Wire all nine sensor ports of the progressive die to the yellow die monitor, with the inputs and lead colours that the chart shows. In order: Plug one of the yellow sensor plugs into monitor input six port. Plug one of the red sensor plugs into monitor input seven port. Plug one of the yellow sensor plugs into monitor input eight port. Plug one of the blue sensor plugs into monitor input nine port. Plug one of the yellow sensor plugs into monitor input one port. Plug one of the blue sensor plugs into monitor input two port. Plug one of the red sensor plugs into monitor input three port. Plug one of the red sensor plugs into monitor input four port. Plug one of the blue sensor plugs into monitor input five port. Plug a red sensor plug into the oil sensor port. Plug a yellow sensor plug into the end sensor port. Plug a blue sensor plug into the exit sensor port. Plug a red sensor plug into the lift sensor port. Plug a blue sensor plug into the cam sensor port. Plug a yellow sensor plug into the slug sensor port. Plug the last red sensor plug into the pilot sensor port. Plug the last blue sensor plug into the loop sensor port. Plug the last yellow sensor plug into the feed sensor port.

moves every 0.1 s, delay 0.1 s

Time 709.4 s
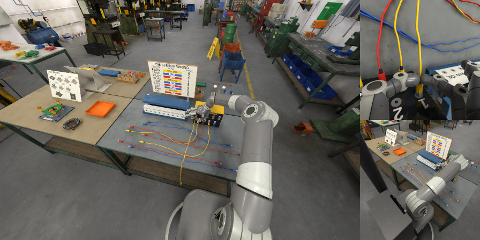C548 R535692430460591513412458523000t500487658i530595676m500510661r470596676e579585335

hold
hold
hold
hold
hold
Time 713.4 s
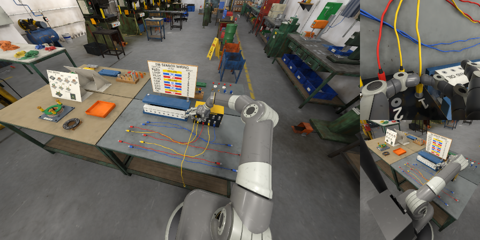C548 R535692430460591513412458523000t500487658i530595676m500510661r470596676e579585335

hold
hold
hold
hold
hold
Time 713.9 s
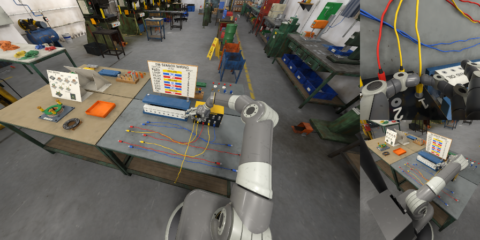C548 R535692430460591513412458523000t500487658i530595676m500510661r470596676e579585335

hold
hold
hold
hold
hold
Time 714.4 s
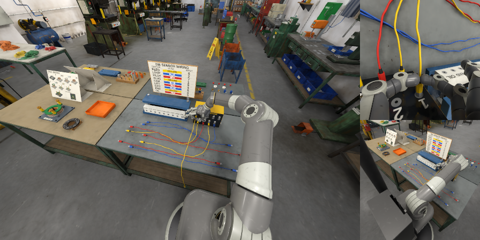C548 R535692430460591513412458523000t500487658i530595676m500510661r470596676e579585335

hold
hold
hold
hold
hold
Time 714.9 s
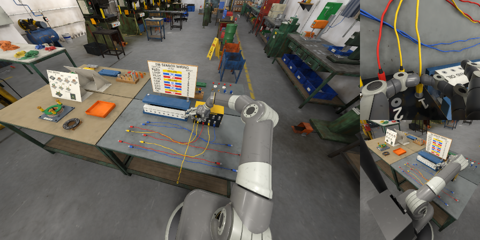C548 R535692430460591513412458523000t500487658i530595676m500510661r470596676e579585335

hold
hold
hold
hold
hold
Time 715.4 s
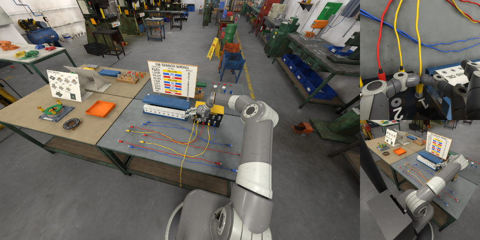C548 R535692430460591513412458523000t500487658i530595676m500510661r470596676e579585335

hold
hold
hold
hold
hold
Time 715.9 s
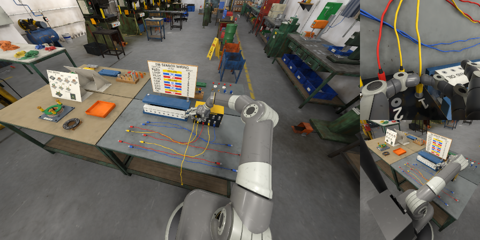C548 R535692430460591513412458523000t500487658i530595676m500510661r470596676e579585335

hold
hold
hold
hold
hold
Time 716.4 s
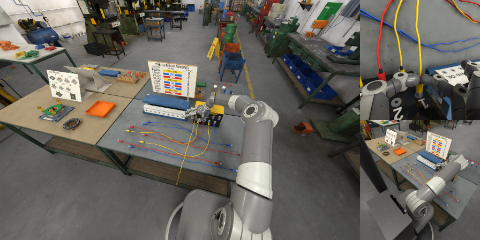C548 R535692430460591513412458523000t500487658i530595676m500510661r470596676e579585335

hold
hold
hold
hold
hold
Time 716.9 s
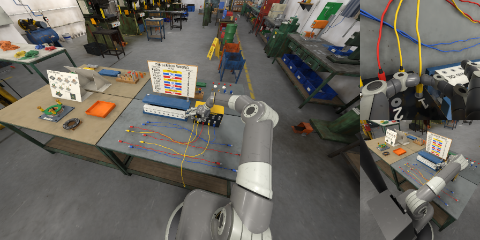C548 R535692430460591513412458523000t500487658i530595676m500510661r470596676e579585335

hold
hold
hold
hold
hold
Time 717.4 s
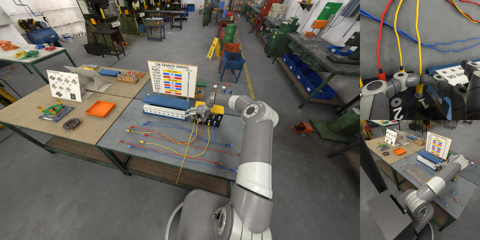C548 R535692430460591513412458523000t500487658i530595676m500510661r470596676e579585335

hold
hold
hold
hold
hold
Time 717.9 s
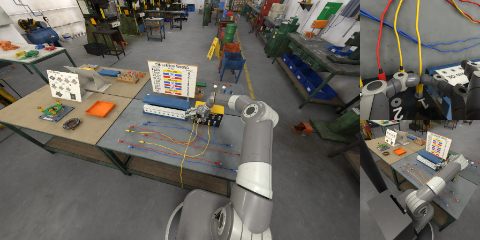C548 R535692430460591513412458523000t500487658i530595676m500510661r470596676e579585335

hold
hold
hold
hold
hold
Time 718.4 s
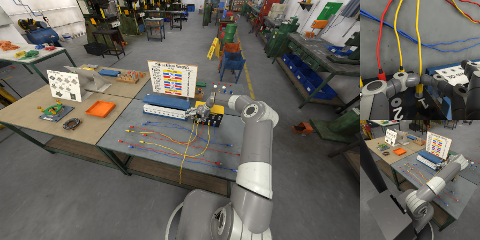C548 R535692430460591513412458523000t500487658i530595676m500510661r470596676e579585335

hold
hold
hold
hold
hold
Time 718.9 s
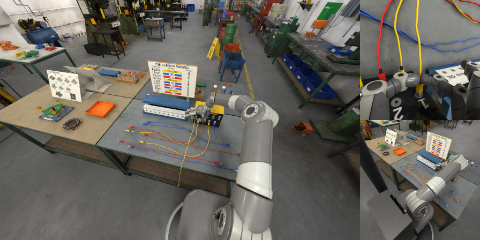C548 R535692430460591513412458523000t500487658i530595676m500510661r470596676e579585335

hold
hold
hold
hold
hold
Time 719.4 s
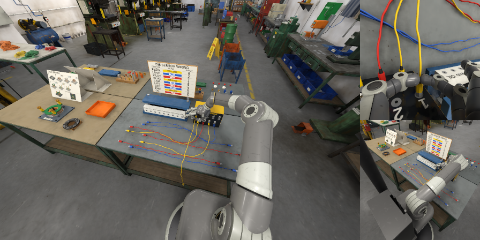C548 R535692430460591513412458523000t500487658i530595676m500510661r470596676e579585335

hold
hold
hold
hold
hold
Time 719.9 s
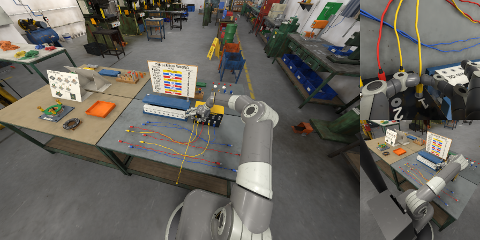C548 R535692430460591513412458523000t500487658i530595676m500510661r470596676e579585335

hold
hold
hold
hold
hold
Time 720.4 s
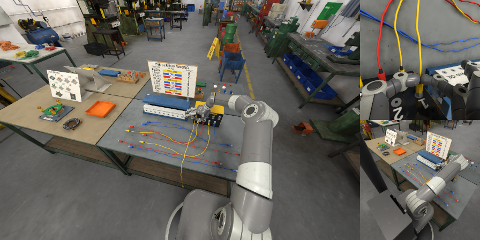C548 R535692430460591513412458523000t500487658i530595676m500510661r470596676e579585335

hold
hold
hold
hold
hold
